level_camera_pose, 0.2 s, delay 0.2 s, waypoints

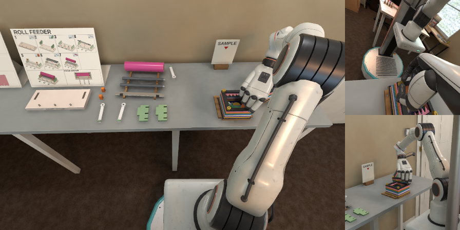R 370 612 479, 1 100 -1, -56 0 -83, 0, tips 24 51 154, 26 81 156, 9 63 95, -14 59 85, -31 58 77. Base. Head 0 54. Camera 1473, 0 81 58, 100 0 0
R592653370501600499444500417000t500500500i500500500m500500500r500500500l500500500 B500500500 E500500

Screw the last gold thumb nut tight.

R592653370500600500444500417005t500496500i500503500m500500501r500500501l501499500
